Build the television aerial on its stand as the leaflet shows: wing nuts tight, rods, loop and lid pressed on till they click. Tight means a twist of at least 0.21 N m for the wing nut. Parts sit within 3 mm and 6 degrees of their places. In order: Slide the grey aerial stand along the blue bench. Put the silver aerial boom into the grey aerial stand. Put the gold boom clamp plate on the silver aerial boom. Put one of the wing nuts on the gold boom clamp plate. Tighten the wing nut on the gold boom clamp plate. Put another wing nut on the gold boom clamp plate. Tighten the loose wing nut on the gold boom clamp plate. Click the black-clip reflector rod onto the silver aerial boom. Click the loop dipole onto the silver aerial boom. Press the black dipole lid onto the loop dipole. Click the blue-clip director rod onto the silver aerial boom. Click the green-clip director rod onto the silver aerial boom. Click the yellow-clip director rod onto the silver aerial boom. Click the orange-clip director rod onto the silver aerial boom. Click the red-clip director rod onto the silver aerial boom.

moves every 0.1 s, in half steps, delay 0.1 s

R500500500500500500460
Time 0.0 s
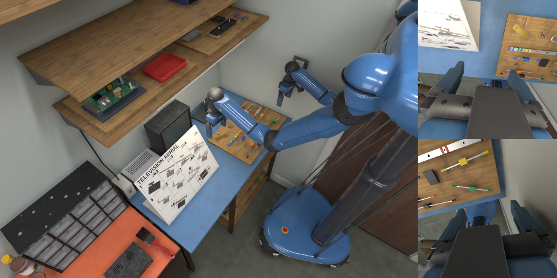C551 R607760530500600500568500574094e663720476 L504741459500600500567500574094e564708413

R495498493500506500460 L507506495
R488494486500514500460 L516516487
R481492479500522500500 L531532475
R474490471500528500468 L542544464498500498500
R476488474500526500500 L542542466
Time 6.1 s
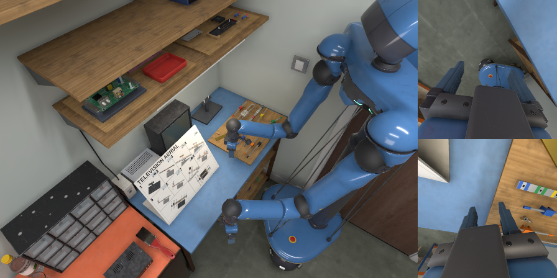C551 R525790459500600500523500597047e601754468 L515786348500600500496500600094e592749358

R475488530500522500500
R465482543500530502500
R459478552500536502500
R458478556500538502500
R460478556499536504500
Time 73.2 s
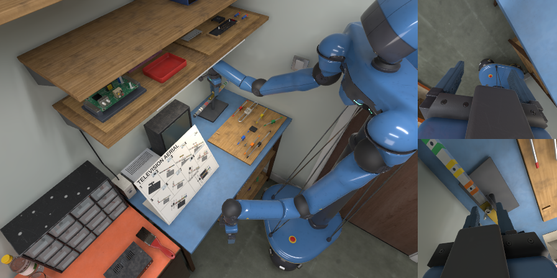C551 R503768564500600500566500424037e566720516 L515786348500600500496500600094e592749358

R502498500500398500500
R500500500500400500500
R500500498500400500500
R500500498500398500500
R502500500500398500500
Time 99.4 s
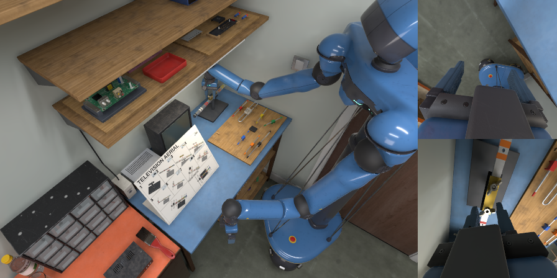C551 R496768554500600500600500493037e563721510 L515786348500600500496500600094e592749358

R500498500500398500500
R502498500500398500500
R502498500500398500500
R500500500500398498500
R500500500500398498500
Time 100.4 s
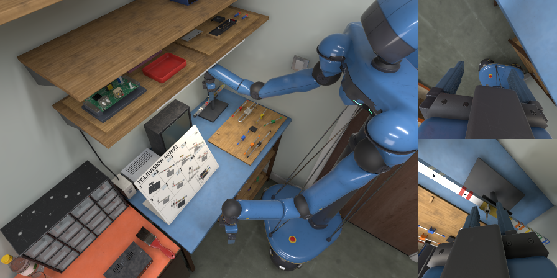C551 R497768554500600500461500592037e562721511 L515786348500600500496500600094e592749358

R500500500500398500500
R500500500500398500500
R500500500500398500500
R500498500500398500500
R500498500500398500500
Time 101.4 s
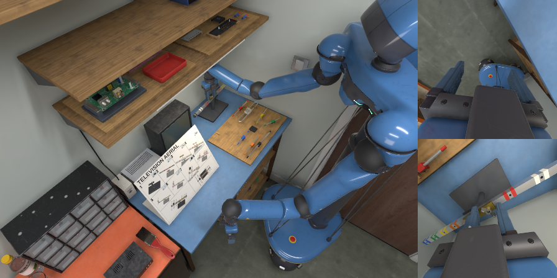C551 R497768554500600500424500435037e562721510 L515786348500600500496500600094e592749358

hold
R500500500500500500463
hold
hold
hold
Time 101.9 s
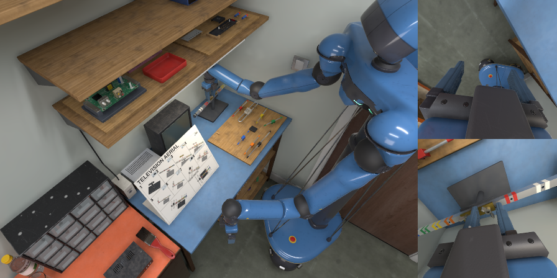C551 R496768554500600500427500432024e562721510 L515786348500600500496500600094e592749358

R502498500
hold
R502498500500508500500
R502498500500544500500
R502498500500582500500
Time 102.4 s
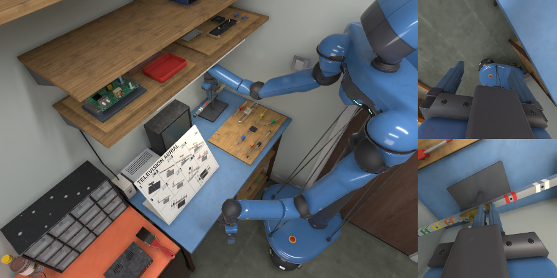C551 R496768554500600500425500433011e562721510 L515786348500600500496500600094e592749358

R502498500500598500500
R502498500500602500500
R502498500500602500500
R502498500500602500500
R502498500500602500500
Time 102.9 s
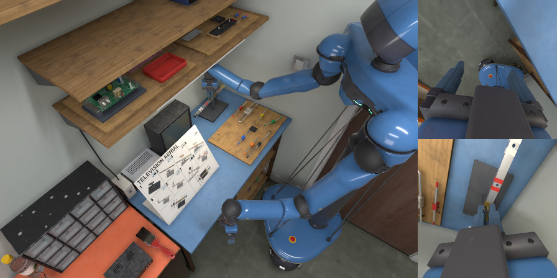C551 R496768554500600500403500525011e562721511 L515786348500600500496500600094e592749358

R502498500500602500500
R502498500500602500500
R502498500500602500500
R502498500500602500500
R502498500500602500500
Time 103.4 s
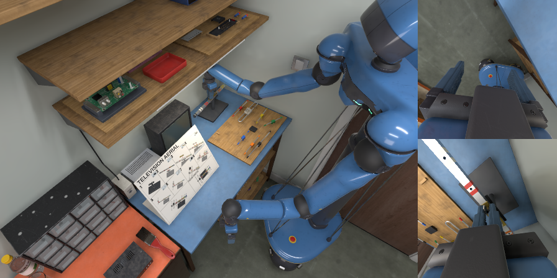C551 R496768554500600500458500591011e563721511 L515786348500600500496500600094e592749358

R502498500500602500500
R502498500500602500500
R502498500500602500500
R502498500500602500500
R502498500500602500500
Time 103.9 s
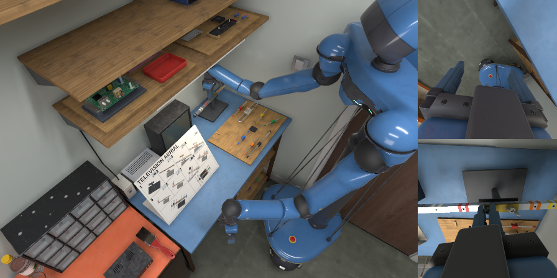C551 R496768554500600500559500581011e562721510 L515786348500600500496500600094e592749358

R502498500500602500500
R502498500500602500500
R502498500500602500500
R502498500500602500500
R502498500500602500500
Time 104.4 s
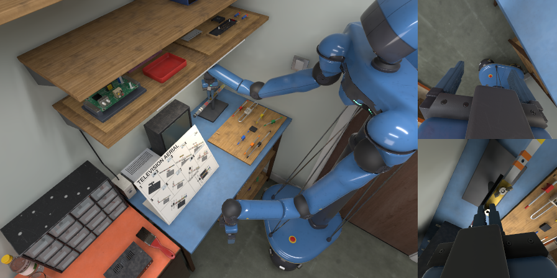C551 R496768554500600500600500496011e562721510 L515786348500600500496500600094e592749358

R502498500500602500500
R502498500500602500500
R502498500500602500500
R502498500500602500500
R502498500500602500500
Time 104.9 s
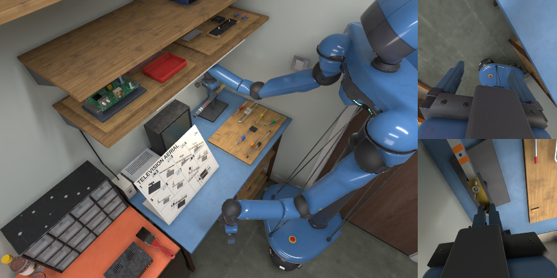C551 R496768554500600500561500421011e562721511 L515786348500600500496500600094e592749358

R502498500500602500500
R502498500500602500500
R502498500500596500526
R502498500500560500500
hold
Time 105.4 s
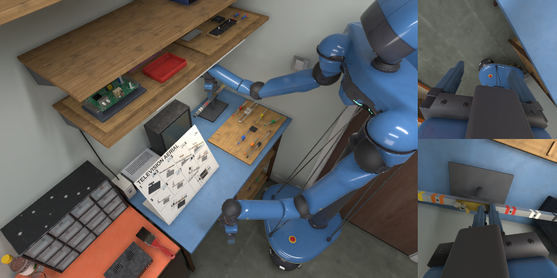C551 R496768554500600500470500405011e562721511 L515786348500600500496500600094e592749358

hold
R502498500500500500500
hold
hold
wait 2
R500500500500456500500
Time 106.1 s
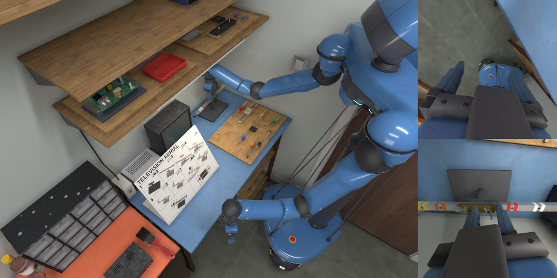C551 R497768554500600500462500408037e563721511 L515786348500600500496500600094e592749358

R500500500500414500500
R500500500500400500500
R500498498500398500500
R500498498500398500500
R500500500500398500500
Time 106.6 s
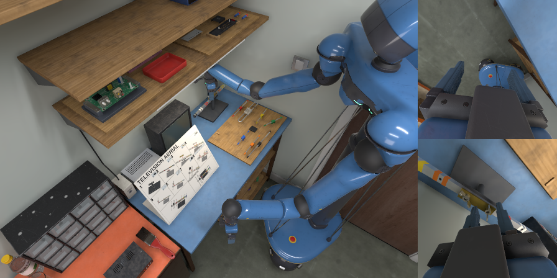C551 R497768554500600500532500405037e562721511 L515786348500600500496500600094e592749358

R502500500500398500500
R502498500500398500500
R500500500500398500500
R500500500500398500500
R500498500500398500500
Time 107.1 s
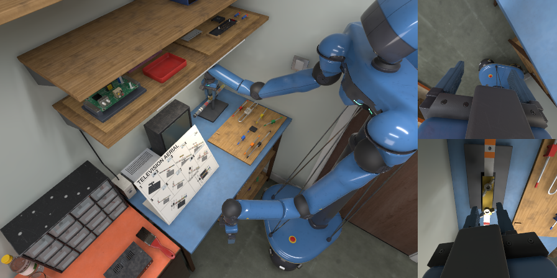C551 R497768554500600500598500483037e563721510 L515786348500600500496500600094e592749358

R500498500500398500500
R500500500500398500500
R500500500500398500500
R502500500500398500500
R502498500500400500500
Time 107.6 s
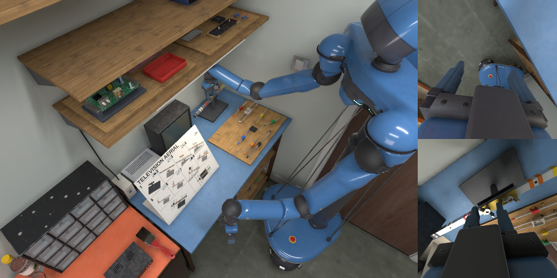C551 R496768554500600500576500565037e563721510 L515786348500600500496500600094e592749358

R500500500500398498500
R500500500500398498500
R500498498500398500500
R500498500500398500500
R500500500500398500500
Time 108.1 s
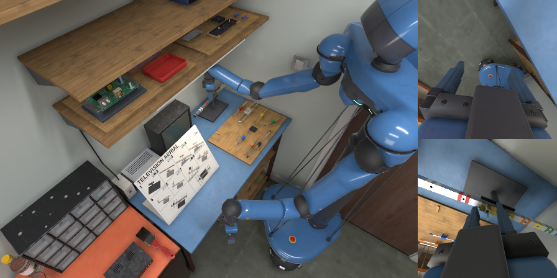C551 R497768554500600500489500599037e562721510 L515786348500600500496500600094e592749358

R500500500500398500500
R500500500500398500500
R500498500500398500500
R500498500500400500500
R500498500500398500500
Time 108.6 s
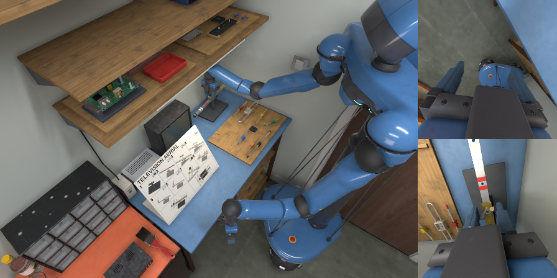C551 R496768554500600500407500538037e562721511 L515786348500600500496500600094e592749358

R500500498500398500500
R500500498500398500500
R502500500500398500500
R502498500500406500500
R502500500500442500500
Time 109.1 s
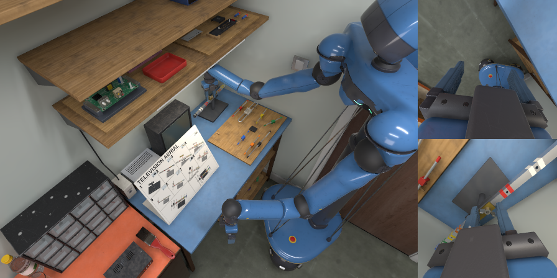C551 R496768554500600500412500453037e562721510 L515786348500600500496500600094e592749358

R500500500
hold
R500498500500500500463
hold
hold
hold
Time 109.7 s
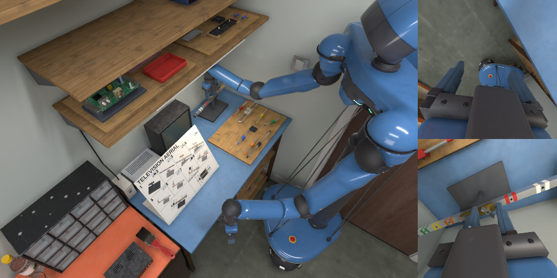C551 R496768554500600500427500432037e562721510 L515786348500600500496500600094e592749358

hold
hold
hold
hold
R500500500500508500500
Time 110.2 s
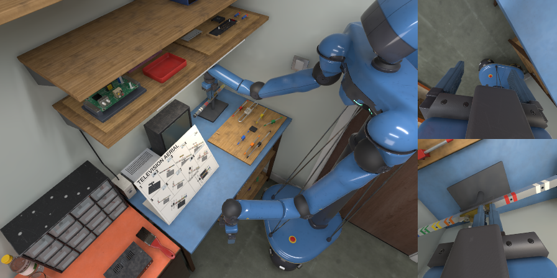C551 R496768554500600500427500432011e562721510 L515786348500600500496500600094e592749358

R500500500500544500500
R500500500500582500500
R500500500500598500500
R500500502500600500500
R502500502500602500500
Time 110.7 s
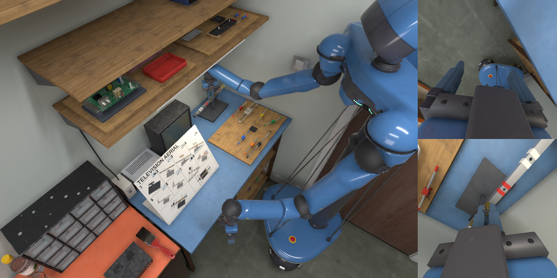C551 R496768554500600500400500496011e562721510 L515786348500600500496500600094e592749358

R502500502500602500500
R502500500500602500500
R502500500500604500500
R502500500500602500500
R502500500500602500500
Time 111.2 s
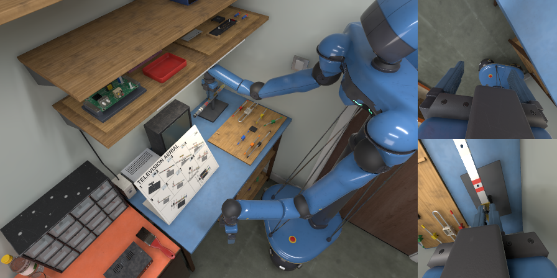C551 R496768554500600500433500575011e562721510 L515786348500600500496500600094e592749358

R502500500500602500500
R504500501500602500500
R504500501500602500500
R504500501500602500500
R504500499500602500500
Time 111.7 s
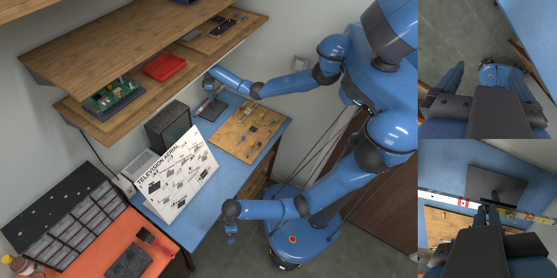C551 R496768554500600500533500594011e562721510 L515786348500600500496500600094e592749358

R504500499498602500500
R502500498498602500500
R502500498500602500500
R502500498500602500500
R502500498500602500500
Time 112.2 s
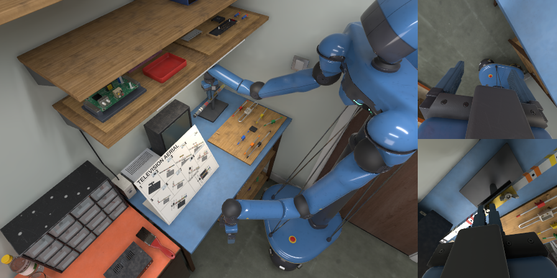C551 R496768554500600500594500535011e562721510 L515786348500600500496500600094e592749358

R502500498500602500500
R502500498500602500500
R502500498500602500500
R502500498500602502500
R500500498500602502500
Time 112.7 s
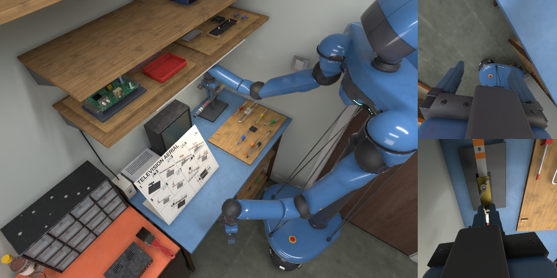C551 R496768554500600500581500441011e562721510 L515786348500600500496500600094e592749358

R500500498500602500500
R500500498500602500500
R500500498500602500500
R500500500500602500500
R500500500500594500526
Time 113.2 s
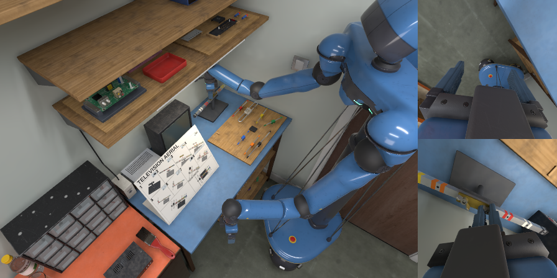C551 R497768554500600500497500400011e562721510 L515786348500600500496500600094e592749358

R500500500500558500500
R500500500500520500500
hold
hold
hold
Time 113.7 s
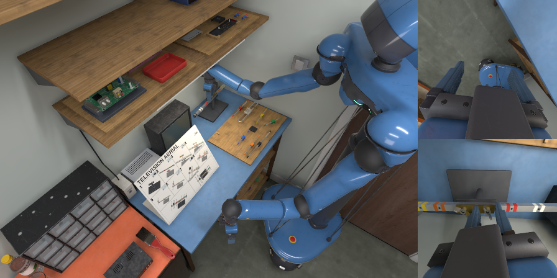C551 R496768554500600500462500407037e562721510 L515786348500600500496500600094e592749358

hold
hold
R500498500500458500500
R500498500500414500500
R500500500500400500500
R500500500500400500500
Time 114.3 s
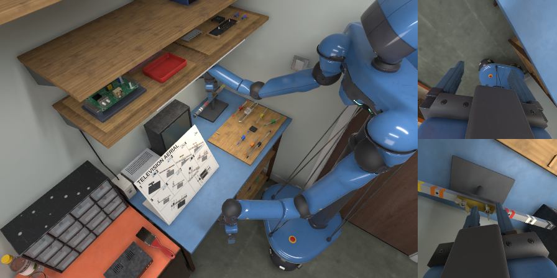C551 R496768554500600500513500401037e562721510 L515786348500600500496500600094e592749358

R502500500500400500500
R502498500500400500500
R502498500500400500500
R500500500500398500500
R500500500500398500500
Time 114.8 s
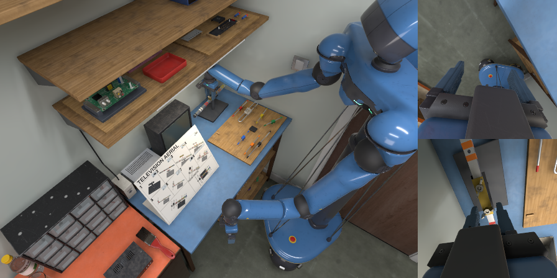C551 R497768554500600500589500454037e563721510 L515786348500600500496500600094e592749358

R500500500500400500500
R500500500500400500500
R502500500500398500500
R502498500500398500500
R500498500500406500500
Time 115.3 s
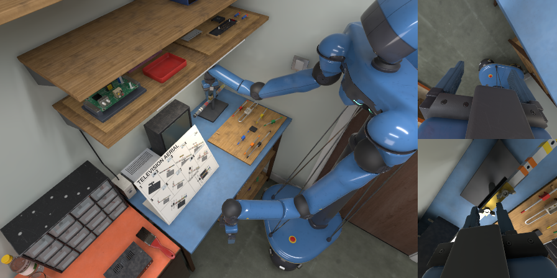C551 R497768554500600500588500547037e563721510 L515786348500600500496500600094e592749358

R500498500500442498500
R500500500500480498500
hold
R500500500500500500463
hold
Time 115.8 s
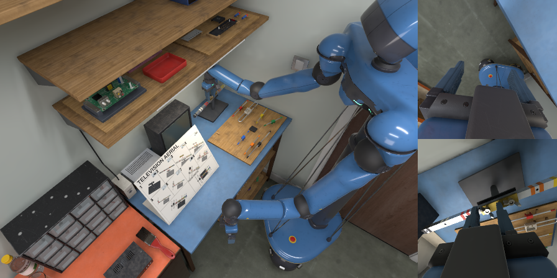C551 R497768554500600500573500569037e562721510 L515786348500600500496500600094e592749358

hold
hold
hold
R502498500
R502498500500508500500
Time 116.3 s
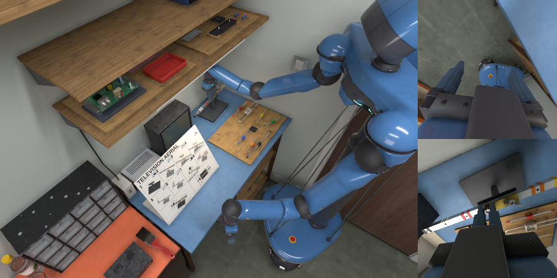C551 R496768554500600500573500569011e562721510 L515786347500600500496500600094e592749358

R502498500500542500500
R502498500500578500500
R502498500500594500500
R502498500500596500500
R502498500500596500500
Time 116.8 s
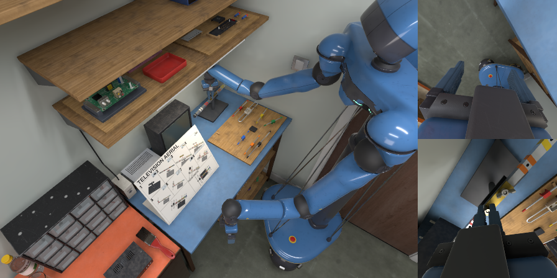C551 R496768554500600500600500508011e562721510 L515786348500600500496500600094e592749358

R502498500500596500500
R502498500500596500500
R502498500500596500500
R502498500500596500500
R502498500500596500500
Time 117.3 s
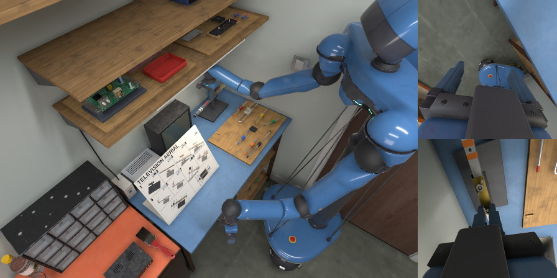C551 R496768554500600500567500425011e562721510 L515786348500600500496500600094e592749358

R502498500500598500500
R504498501500592500500
R504498501500556500500
R504498501500520500500
hold
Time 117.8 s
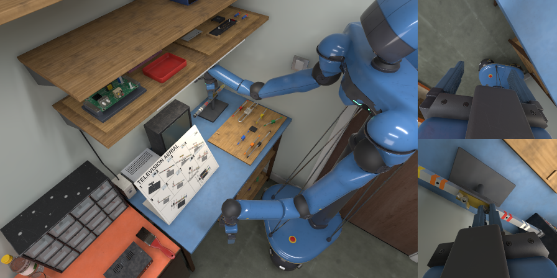C551 R496768554500600500512500401012e563721510 L515786348500600500496500600094e592749358

hold
R502498500500502500526
hold
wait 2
R502498500
hold
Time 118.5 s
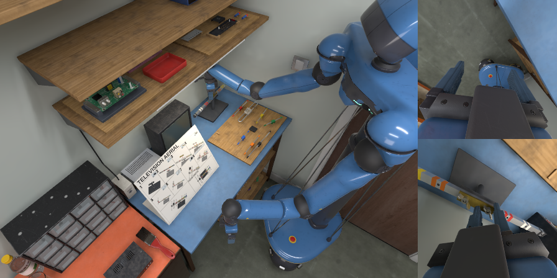C551 R497768554500600500511500401034e563721511 L515786348500600500496500600094e592749358

hold
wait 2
R500484498
R503468496502498502500
R508458489505494507500
R514462478507490509500
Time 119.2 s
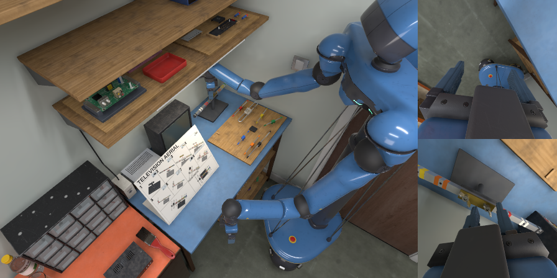C551 R497764553498600501512501401038e564723509 L515786348500600500496500600094e592749358

R525484462508488511500
R537508447508486513488
R551522435508482511500
R558528429507480507500
R563530425505480505500
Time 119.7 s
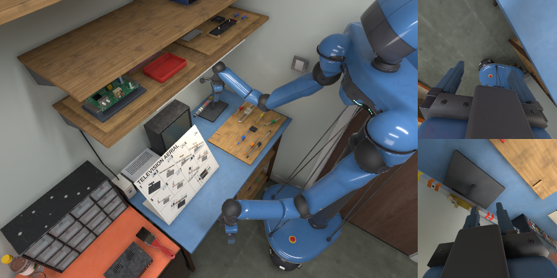C551 R505762542487599508523510403038e575737500 L515786348500600500496500600094e592749358

R565530424505480505500
R567530426504480503500
R569530428502480500500
R571530429502480498500
R571530429501480496500
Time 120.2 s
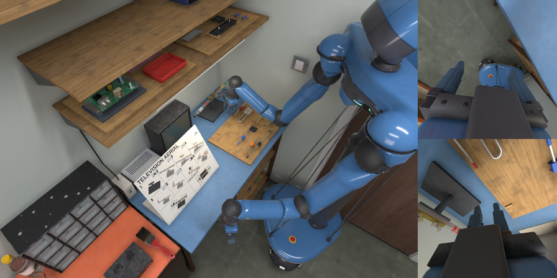C551 R523770522482598509541516410026e596751484 L515786348500600500496500600094e592749358

R572530431499480496500
R572530431499480494500
R572530431499480494500
R573532429497480491500
R573532429497480491500
